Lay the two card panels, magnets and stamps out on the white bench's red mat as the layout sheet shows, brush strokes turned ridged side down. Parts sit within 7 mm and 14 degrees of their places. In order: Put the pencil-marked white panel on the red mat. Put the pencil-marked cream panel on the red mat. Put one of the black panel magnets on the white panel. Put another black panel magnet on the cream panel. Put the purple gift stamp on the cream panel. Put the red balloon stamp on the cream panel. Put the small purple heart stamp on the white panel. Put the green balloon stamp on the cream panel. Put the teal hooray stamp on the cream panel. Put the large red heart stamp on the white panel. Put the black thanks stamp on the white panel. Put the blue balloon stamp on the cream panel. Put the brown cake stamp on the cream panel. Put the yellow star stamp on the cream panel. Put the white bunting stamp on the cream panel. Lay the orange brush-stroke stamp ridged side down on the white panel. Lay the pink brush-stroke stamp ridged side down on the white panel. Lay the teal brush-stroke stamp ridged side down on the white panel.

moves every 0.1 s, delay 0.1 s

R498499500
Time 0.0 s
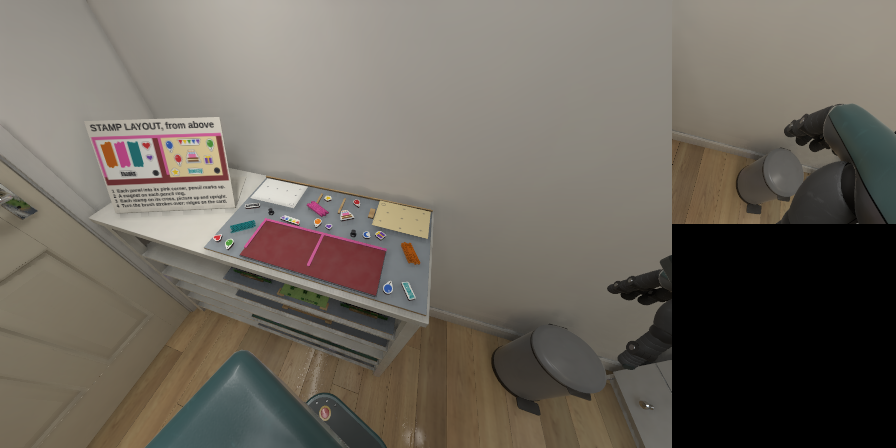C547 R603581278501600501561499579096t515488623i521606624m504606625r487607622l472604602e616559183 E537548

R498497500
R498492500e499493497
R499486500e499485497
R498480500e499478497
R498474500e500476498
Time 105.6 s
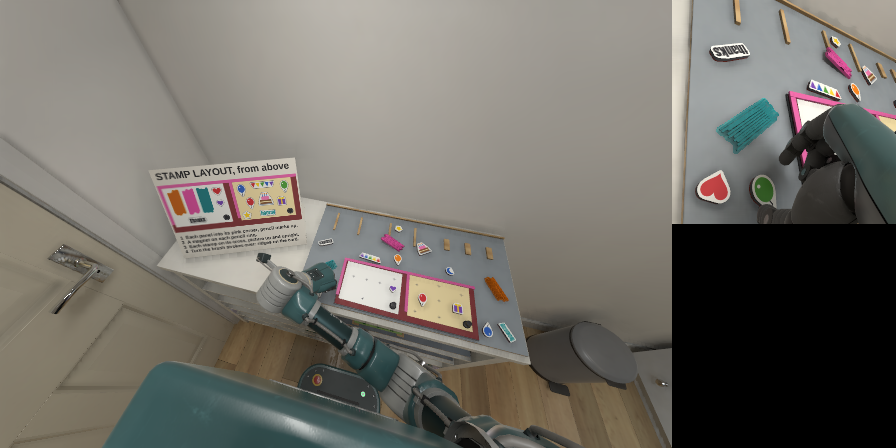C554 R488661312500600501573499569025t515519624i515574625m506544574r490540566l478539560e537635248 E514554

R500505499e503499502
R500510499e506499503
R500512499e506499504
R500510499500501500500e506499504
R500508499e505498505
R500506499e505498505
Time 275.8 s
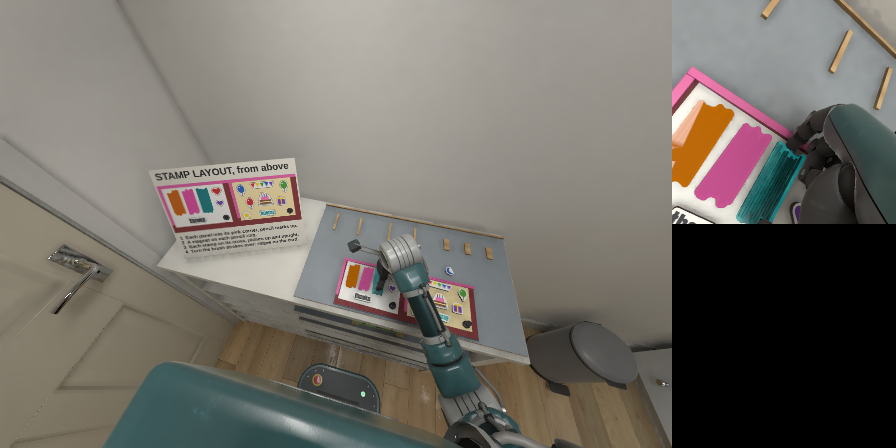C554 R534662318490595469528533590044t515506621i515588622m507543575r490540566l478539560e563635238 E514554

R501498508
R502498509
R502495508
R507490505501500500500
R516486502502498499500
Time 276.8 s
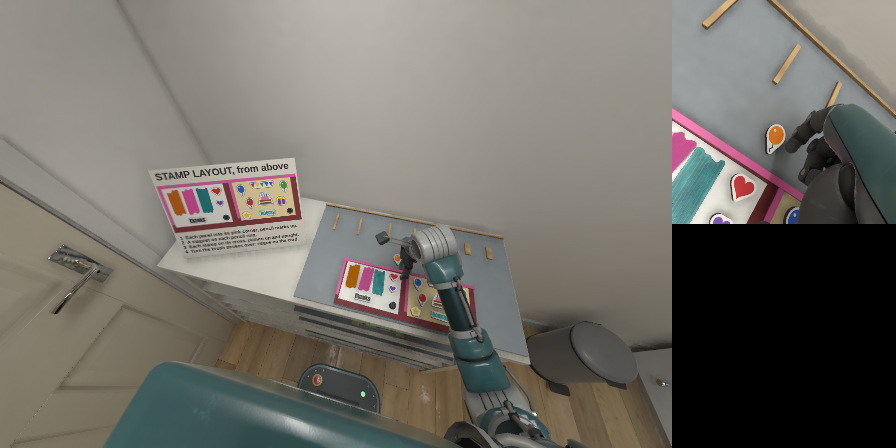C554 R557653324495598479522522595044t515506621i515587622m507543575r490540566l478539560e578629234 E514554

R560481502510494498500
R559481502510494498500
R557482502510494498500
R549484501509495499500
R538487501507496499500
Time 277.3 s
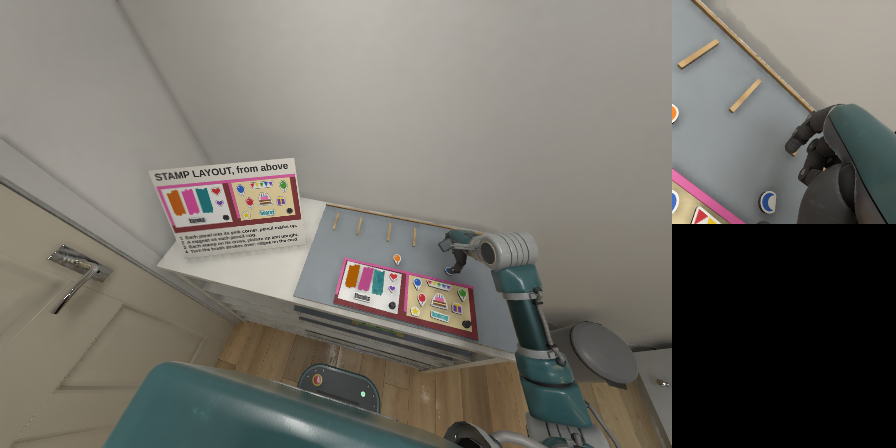C554 R588644326500600496511504599044t515506621i515587622m507543575r490540566l478539560e594620224 E514554

R523492501504497499500
R509497500
hold
hold
hold
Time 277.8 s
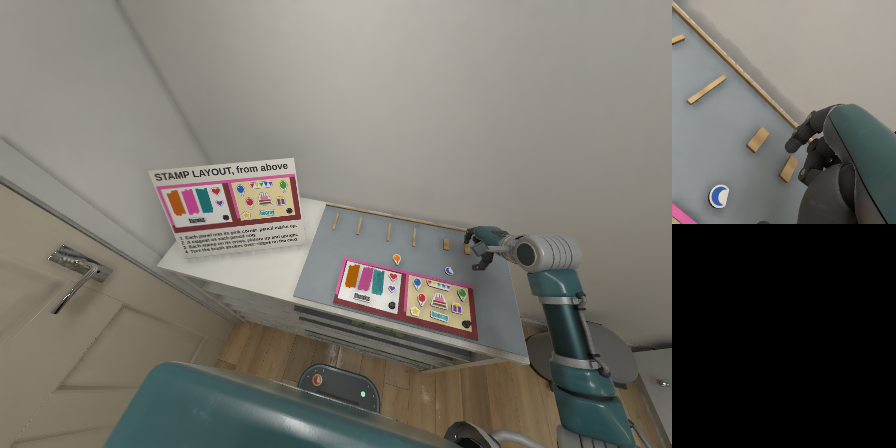C554 R596642326500600501508499600044t515506621i515587622m507543575r490540566l478539560e596618222 E514554

R499499499
hold
hold
hold
hold
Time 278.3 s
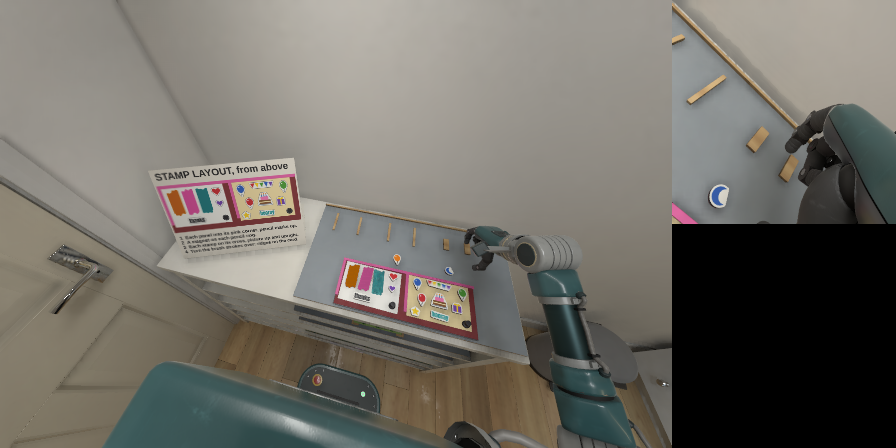C554 R596642326500600501508499600044t515506621i515587622m507543575r490540566l478539560e596618223 E514554

hold
hold
hold
hold
hold
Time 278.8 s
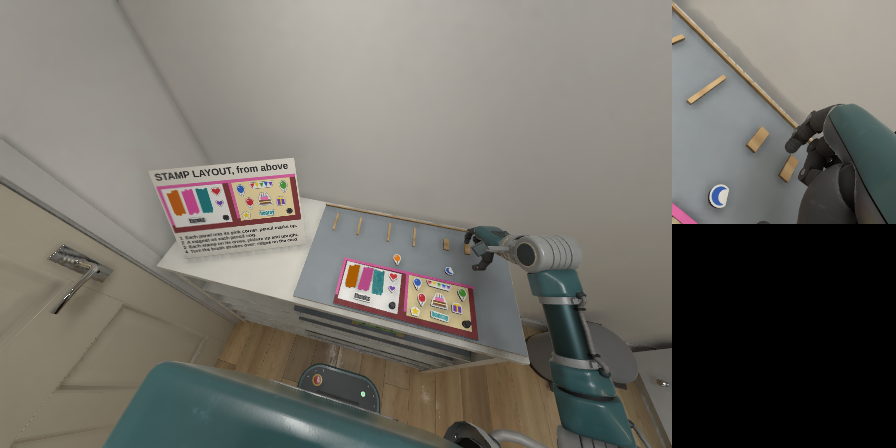C554 R596642326500600501508499600044t515506621i515587622m507543575r490540566l478539560e596618223 E514554

done
